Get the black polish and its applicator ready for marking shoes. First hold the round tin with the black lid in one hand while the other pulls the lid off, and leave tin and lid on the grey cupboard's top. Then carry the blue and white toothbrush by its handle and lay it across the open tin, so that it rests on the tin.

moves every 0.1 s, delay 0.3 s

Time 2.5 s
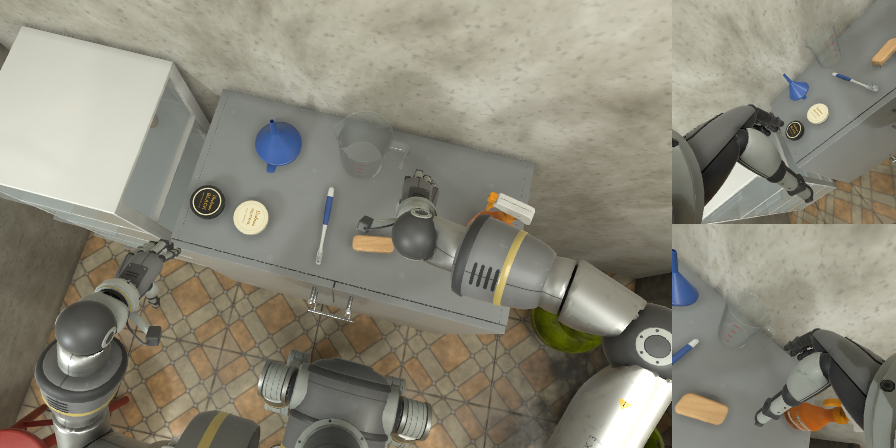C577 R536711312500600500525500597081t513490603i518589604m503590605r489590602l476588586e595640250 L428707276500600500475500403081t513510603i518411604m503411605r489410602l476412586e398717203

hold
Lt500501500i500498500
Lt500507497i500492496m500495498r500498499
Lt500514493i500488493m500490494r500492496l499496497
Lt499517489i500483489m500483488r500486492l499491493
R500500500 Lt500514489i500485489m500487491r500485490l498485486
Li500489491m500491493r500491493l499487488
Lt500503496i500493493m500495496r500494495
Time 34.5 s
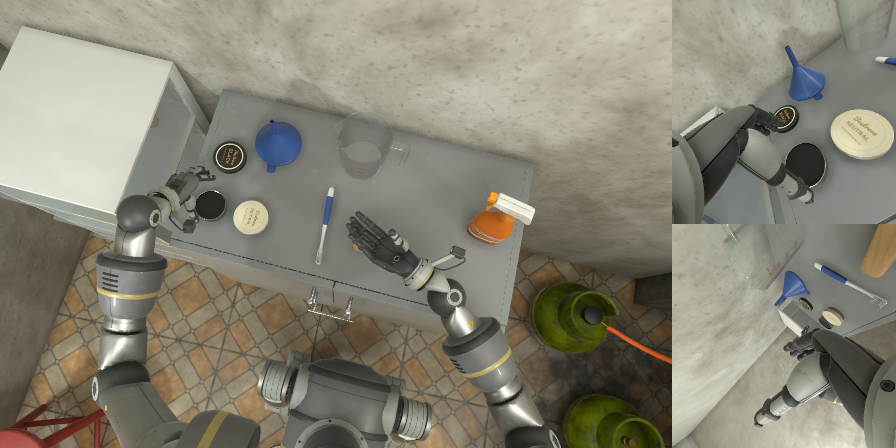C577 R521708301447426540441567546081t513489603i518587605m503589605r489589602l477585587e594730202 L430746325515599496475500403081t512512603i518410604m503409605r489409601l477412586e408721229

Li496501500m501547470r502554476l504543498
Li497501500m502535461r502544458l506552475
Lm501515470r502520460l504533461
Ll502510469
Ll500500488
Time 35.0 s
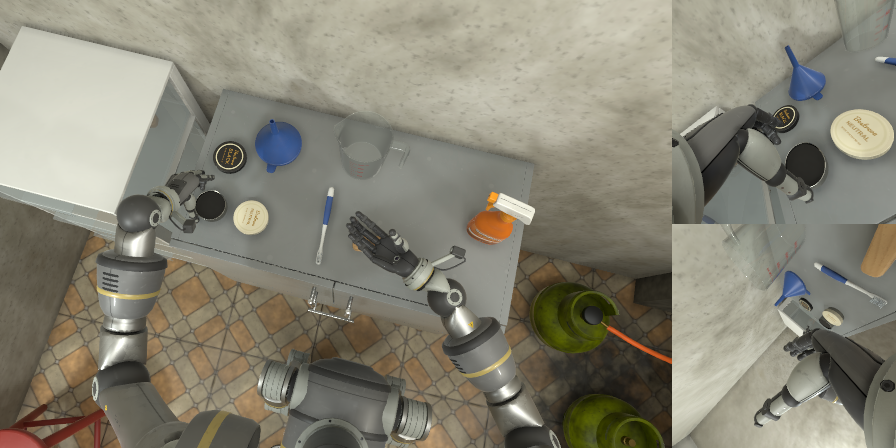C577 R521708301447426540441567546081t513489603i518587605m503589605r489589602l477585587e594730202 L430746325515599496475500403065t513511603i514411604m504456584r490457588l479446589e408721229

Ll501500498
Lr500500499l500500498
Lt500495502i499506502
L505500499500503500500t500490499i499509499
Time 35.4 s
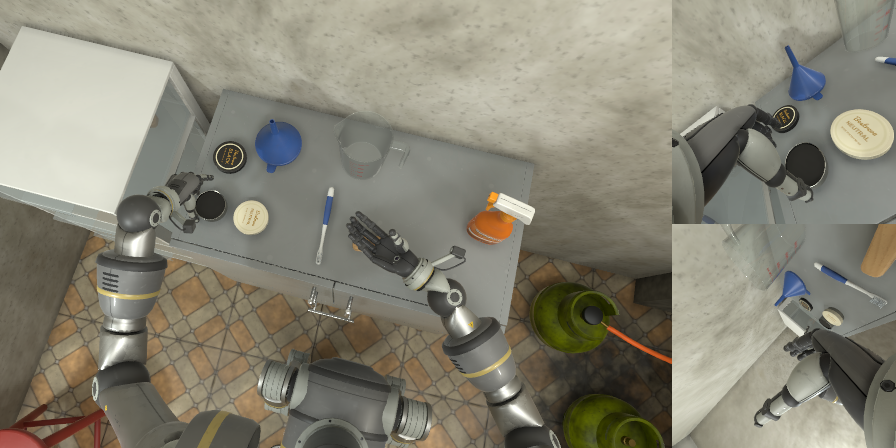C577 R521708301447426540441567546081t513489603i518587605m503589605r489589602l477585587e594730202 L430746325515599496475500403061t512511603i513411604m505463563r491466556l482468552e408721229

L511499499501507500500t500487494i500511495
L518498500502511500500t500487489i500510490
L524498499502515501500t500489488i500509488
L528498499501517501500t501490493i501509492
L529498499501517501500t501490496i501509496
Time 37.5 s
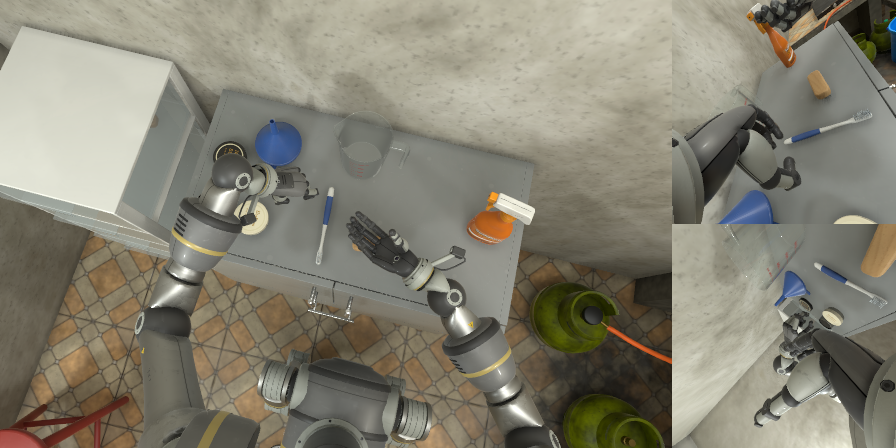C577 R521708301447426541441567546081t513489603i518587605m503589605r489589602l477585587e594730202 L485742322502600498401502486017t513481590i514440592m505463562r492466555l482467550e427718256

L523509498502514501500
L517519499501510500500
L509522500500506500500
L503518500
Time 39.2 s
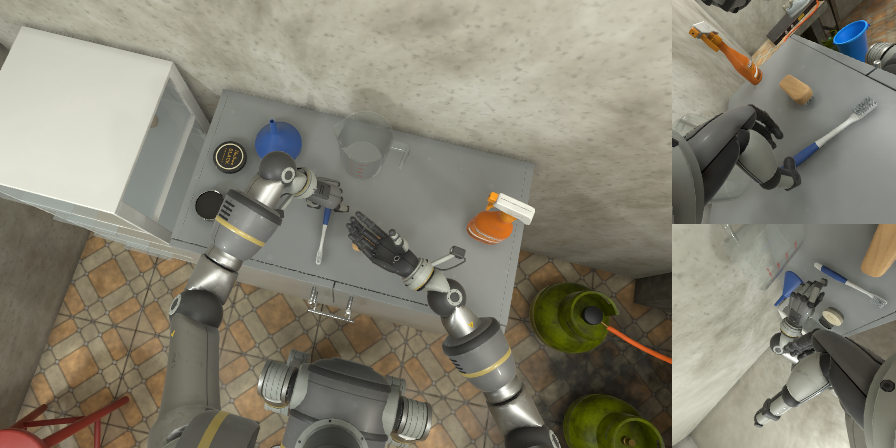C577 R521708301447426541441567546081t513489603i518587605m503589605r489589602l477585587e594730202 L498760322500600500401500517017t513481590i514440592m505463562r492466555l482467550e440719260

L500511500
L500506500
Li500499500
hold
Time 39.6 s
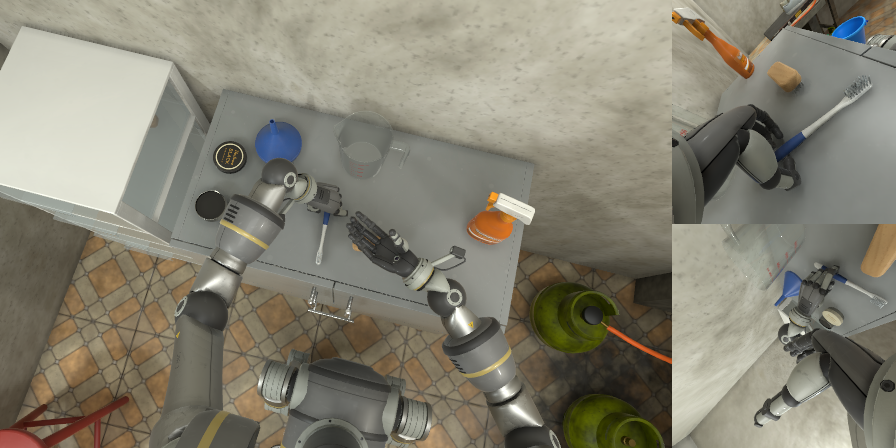C577 R521708301447426541441567546081t513489603i518587605m503589605r489589602l477585587e594730202 L498768322500600500401500517017t513481590i514440592m505463562r492466555l482467550e442721260

hold
Lt501499500i500501501
Lt501495500i500504501
hold
Li500504501
Li500504501
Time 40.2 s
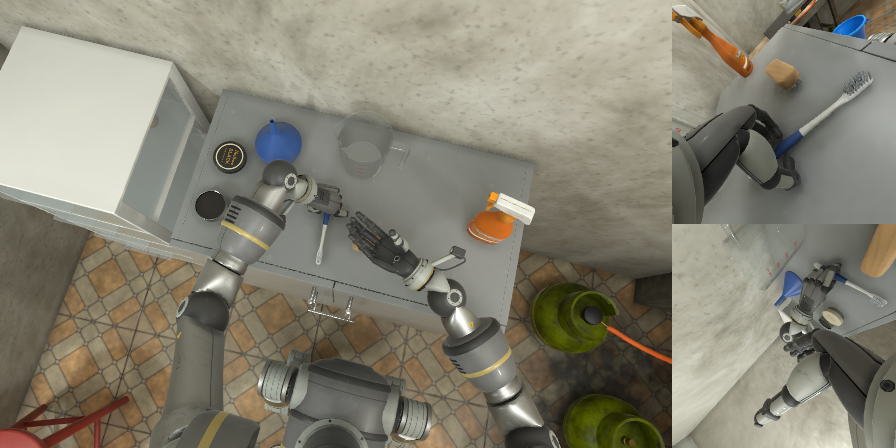C577 R521708301447426540441567546081t513489603i518587605m503589605r489589602l477585587e594730202 L498768322500600500401500517017t514481590i514440591m505463562r492466555l482467550e442721260

Lt500499500i500504501
Lt500498500i500504500
Lt500497500i500504500
Li500504501
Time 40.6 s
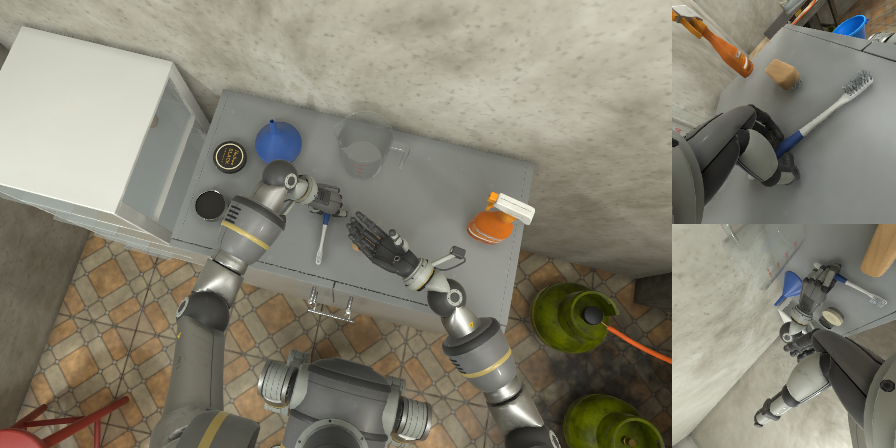C577 R521708301447426540441567546081t513489603i518587605m503589605r489589602l477585587e594730202 L499768322500600500401500517009t514476590i515445591m505463562r492466555l482467550e442721260

Lt500497500i500504501
Lt500501500i500500501
Lt500499499i500501499m500500499r500500499l500500499
L499501500t501497498i501503498m500500497r500500497l500500498
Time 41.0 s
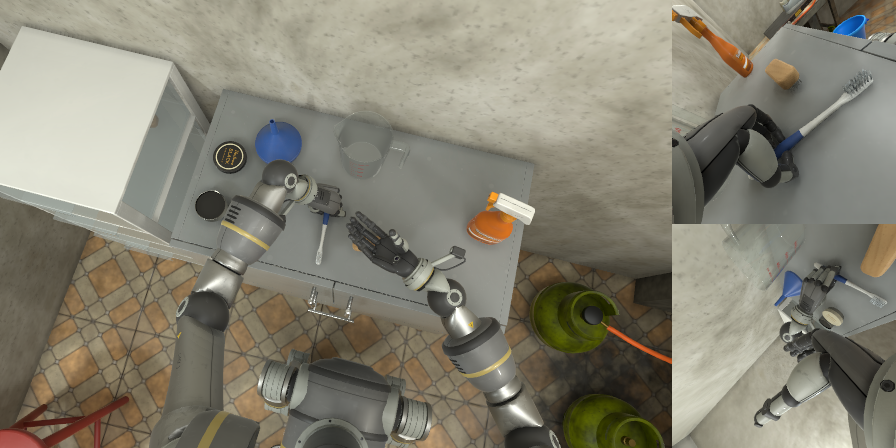C577 R521708301447426540441567546081t513489603i518587605m503589605r489589602l477585587e594730202 L498768322500600500401500517005t514474590i515449591m505463562r492466555l482467550e442721260

L499493500l501500498
L499484500t501496499i501504499m500500497l501500498
L498474501t500496499m500500497r500500498l501500498
L494468501500499500500i500504499r500500498l500500498
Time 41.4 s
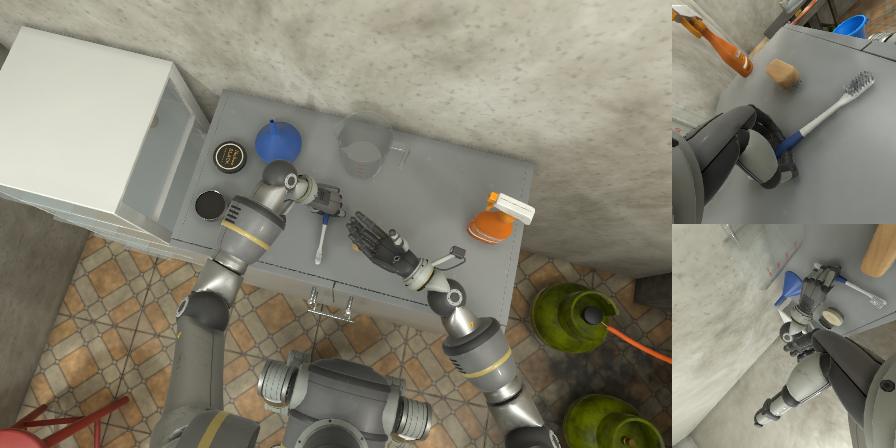C577 R521708301447426541441567546081t513489603i518587605m503589605r489589602l477585587e594730202 L498768322500600500401500517004t515474590i515450590m505463560r492466554l482467549e442721260

L482469502500496500500t500495499m500500497r500500498l500500498
L469474503499494500500i500505498r500500498l500500498
L458483505499493500500i501505498m500500498r500500498
L453493506500492500500m500500498r500500498l500499498
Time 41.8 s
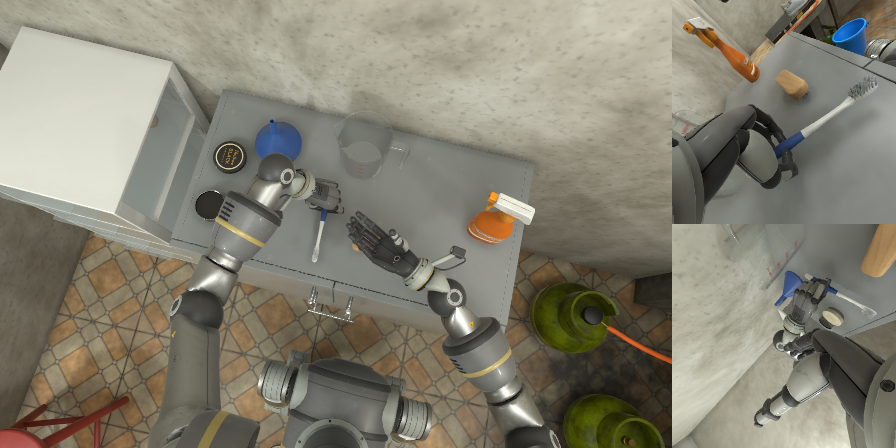C577 R521708301447426540441567546081t513489603i518587605m503589605r489589602l477585587e594730202 L496756322500600500401500516004t515473590i515450591m505463557r492466551l482467546e437718260

L452497506500491500500
L451498506500491500500
L451498507500491500500t501495498m500499499r500499499l500499499
L451498506500491500500
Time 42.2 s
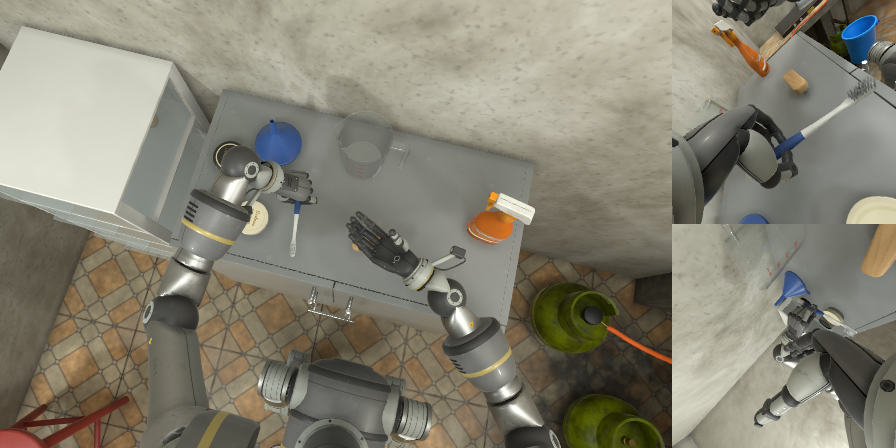C577 R521708301447426540441567546081t513489603i518587605m503589605r489589602l477585587e594730202 L477750324500600500400500504004t514473590i515451591m506463554r492466549l482466544e424716257

L451498506500492500500
L452497506500492500500
L453498506500491501500r500499499
L455500506500491500500
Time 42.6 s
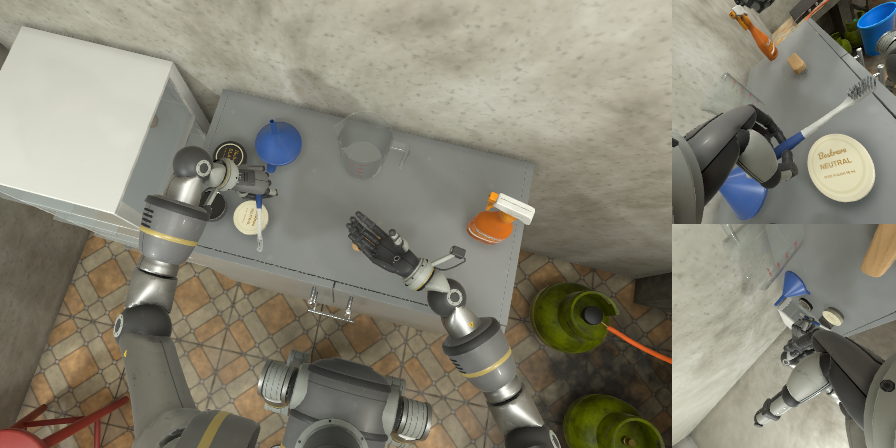C577 R521708301447426540441567546081t513489603i518587605m503589605r489589602l477585587e594730202 L455749327500600500400500490004t515473590i515451591m506462553r492466548l482465543e414712252

L462504505500493500500
L471509504500495501500
L483513502
L493513501500499500500
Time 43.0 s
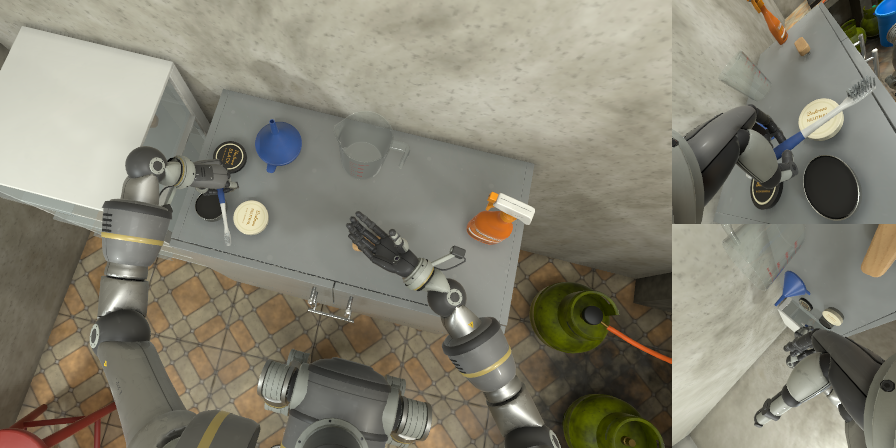C577 R521708301447426540441567546081t513489603i518587605m503589605r489589602l477585587e594730202 L435749330500600500403500477004t515473590i515451591m506462553r492465547l482465543e408709250

L498508500
L500503500
hold
hold
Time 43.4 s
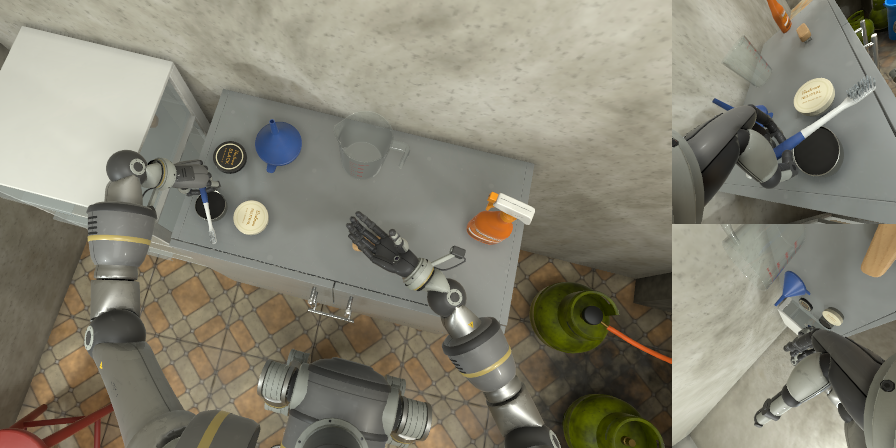C577 R521708301447426541441567546081t513489603i518587605m503589605r489589602l477585587e594730202 L429754330500600500404500474004t515473590i515451591m506462553r492465547l482465543e409709250

hold
L500507500
L500514500
L500516500
L500514500
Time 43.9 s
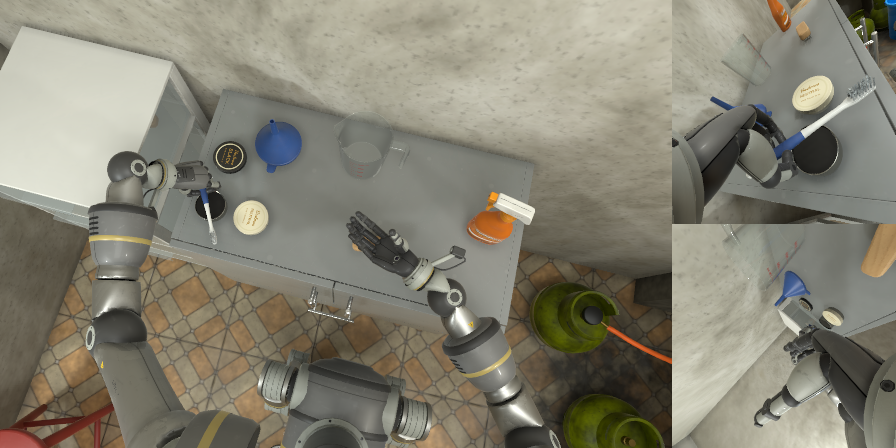C577 R521708301447426540441567546081t513489603i518587605m503589605r489589602l477585587e594730202 L429754331500600500403500474004t515473590i515451591m506462553r492465547l482465543e409709250

L500512500
L500509500
hold
L500501500
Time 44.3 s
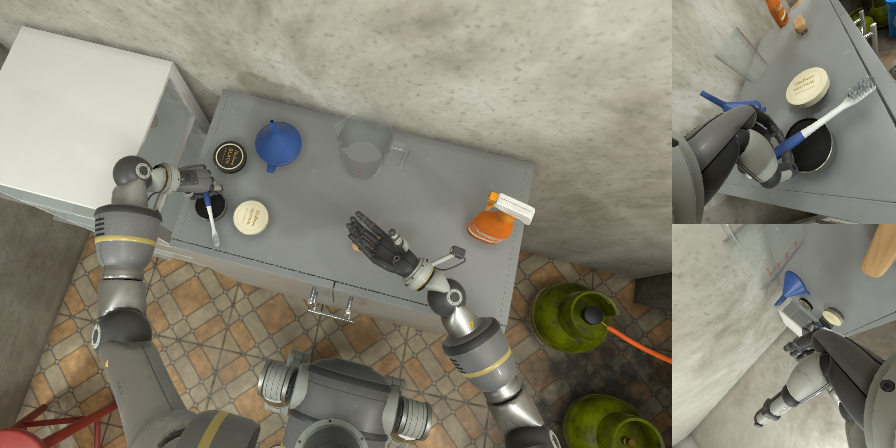C577 R521708301447426541441567546081t513489603i518587605m503589605r489589602l477585587e594730202 L429761330500600500403500474004t515473590i515451591m506462553r492465547l482465543e411711251

hold
hold
Lt500497499i500502499
Lt499500500i500501500
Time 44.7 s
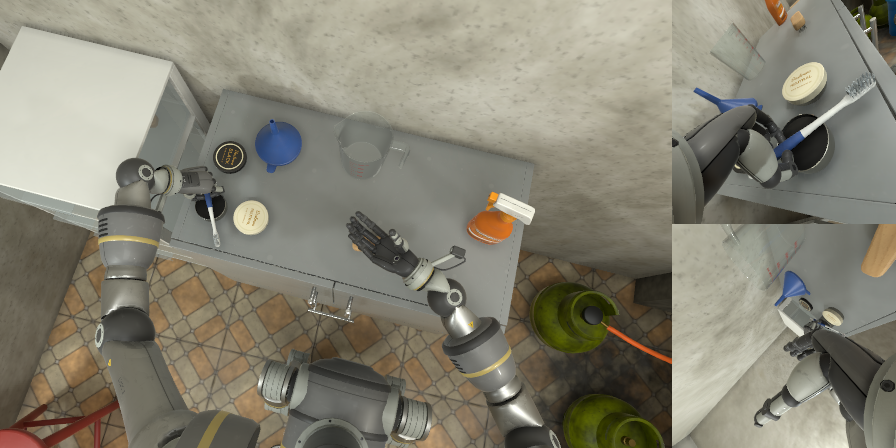C577 R521708301447426540441567546081t513489603i518587605m503589605r489589602l477585587e594730202 L429763330500600500403500474004t515473590i515451591m506462553r492465547l482465543e412711251

Lt500501500i500499500
hold
Lt500501500i500499500
Lt500501500i500499500
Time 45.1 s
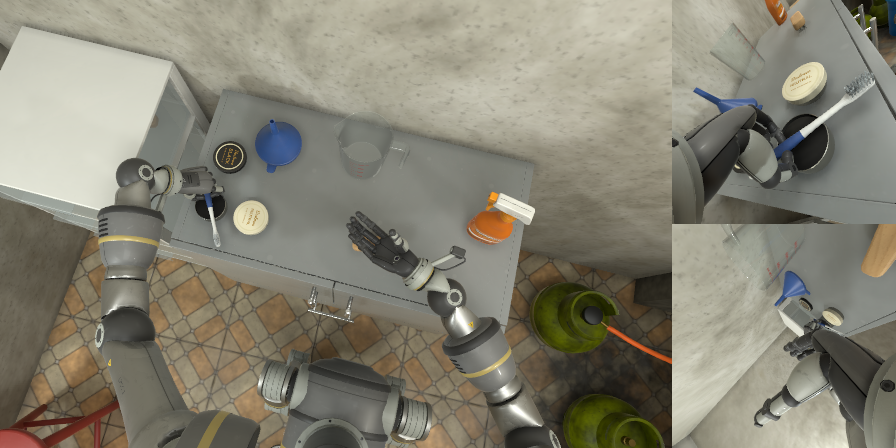C577 R521708301447426540441567546081t513489603i518587605m503589605r489589602l477585587e594730202 L429763331500600500403500474006t514474591i515450592m506462553r492465547l482465543e412711251

Lt500505500i500495500
Lt500507500i499492500m500501504r500502502l501502502
Lt500505500m500500505r500501505l500502504
Lm500500505
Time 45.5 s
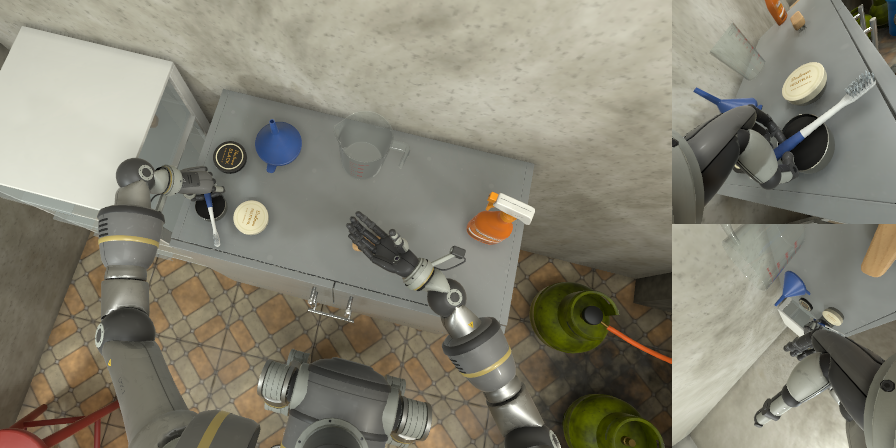C577 R521708301447426540441567546081t513489603i518587605m503589605r489589602l477585587e594730202 L429763331500600500403500474009t514476591i515447592m506462553r492465547l482465543e412711251

Lm500500505r500500503
Lm500501504l500500501
L500495500r500500502l501500501
L500486500l501500501
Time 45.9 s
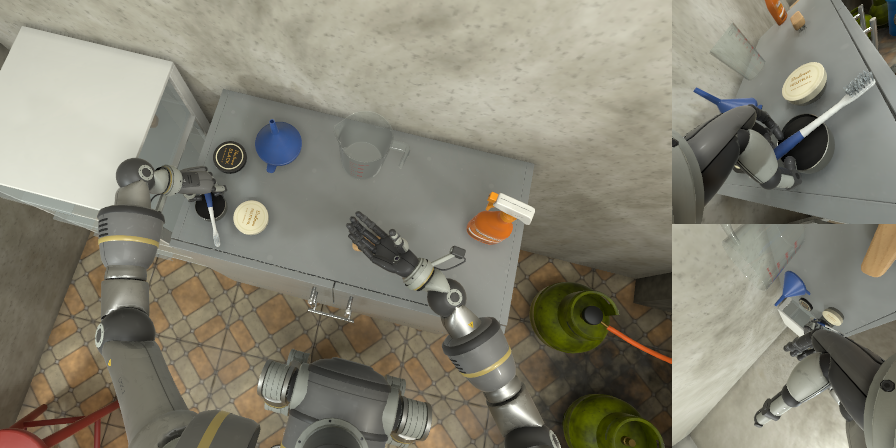C577 R521708301447426540441567546081t513489603i518587605m503589605r489589602l477585587e594730202 L429763331500600500403500474017t514481591i514441592m506463559r492466552l482467547e411711251

L497475500m500500501l500500501
L493466499r500500502l500500502
L485462499
L476463498
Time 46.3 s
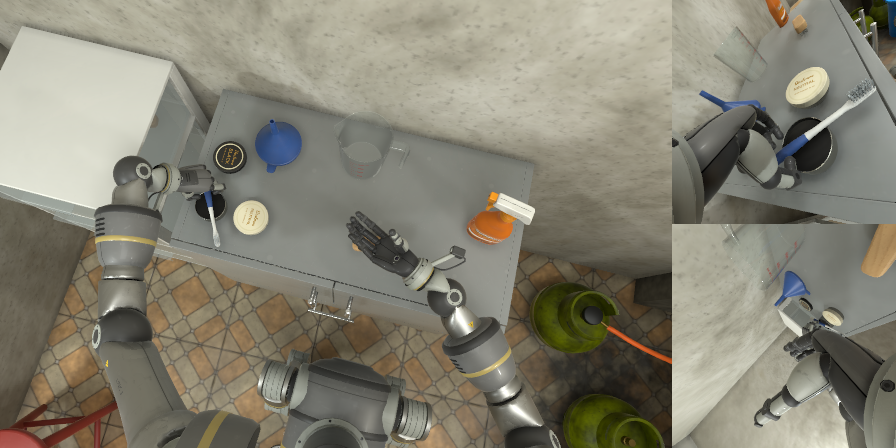C577 R521708301447426540441567546081t513489603i518587605m503589605r489589602l477585587e594730202 L428757331500600500403500474017t514481591i514441592m505464562r492466554l482467548e409709250

L470466498l500500501
L468468498
L470472498
L475477498
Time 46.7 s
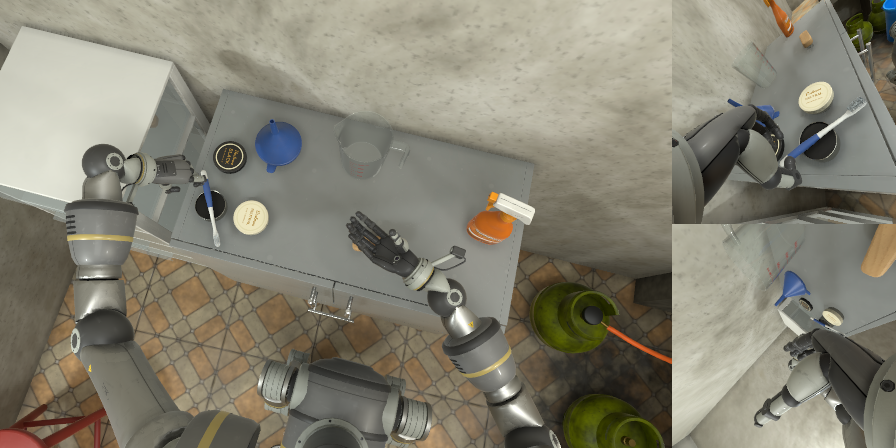C577 R521708301447426540441567546081t513489603i518587605m503589605r489589602l477585587e594730202 L418741330500600500404500474017t514481591i514441592m505464562r492466555l482467550e403703250

L481482499
L486487500
L491492499
hold
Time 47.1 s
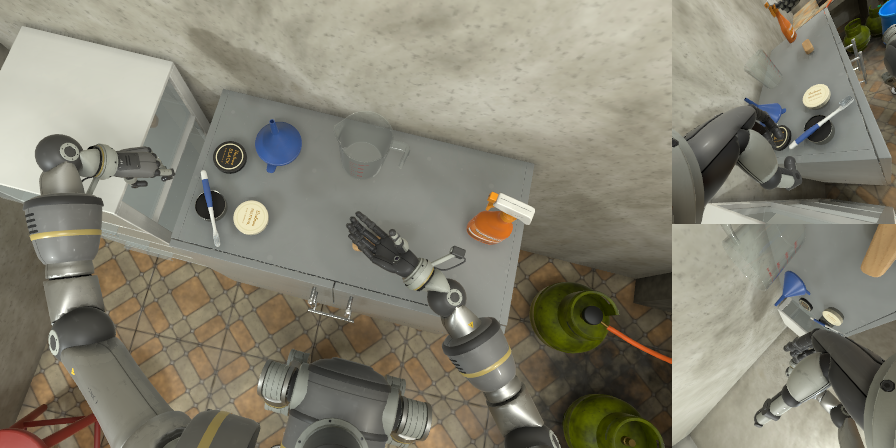C577 R521708301447426540441567546081t513489603i518587605m503589605r489589602l477585587e594730202 L407730329500600500403500474017t514481591i514441592m505464562r492466555l482467550e400696251

hold
hold
hold
hold
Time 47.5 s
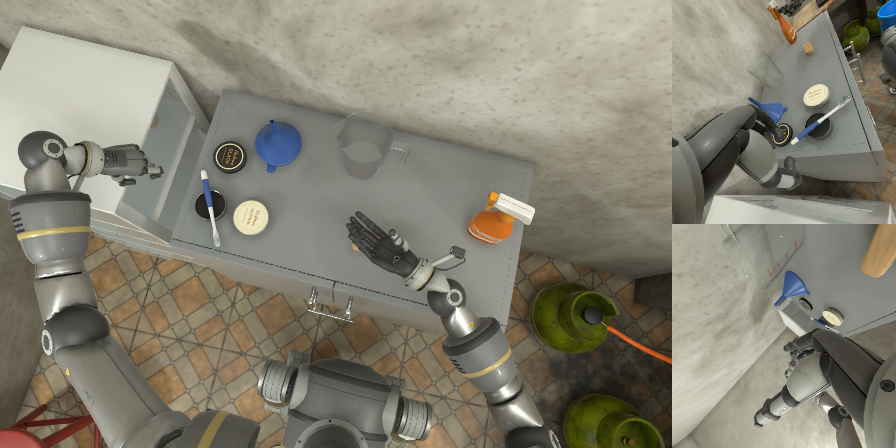C577 R521708301447426540441567546081t513489603i518587605m503589605r489589602l477585587e594730202 L405728329500600500403500474017t514481591i514441592m505464562r492466555l482467550e399695251

hold
hold
hold
hold
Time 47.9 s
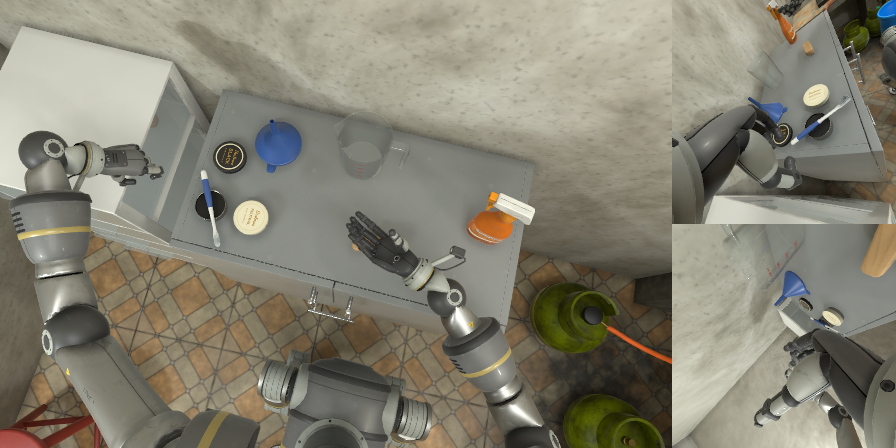C577 R521708301447426540441567546081t513489603i518587605m503589605r489589602l477585587e594730202 L405728329500600500403500474017t514481591i514441592m505464562r492466555l482467550e399695251

hold
hold
hold
hold
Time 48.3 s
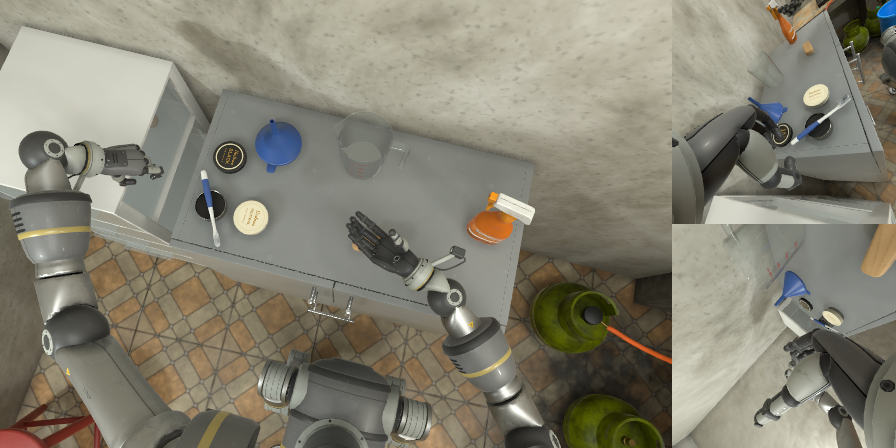C577 R521708301447426540441567546081t513489603i518587605m503589605r489589602l477585587e594730202 L405728329500600500403500474017t514481591i514441592m505464562r492466555l482467550e399695251

done
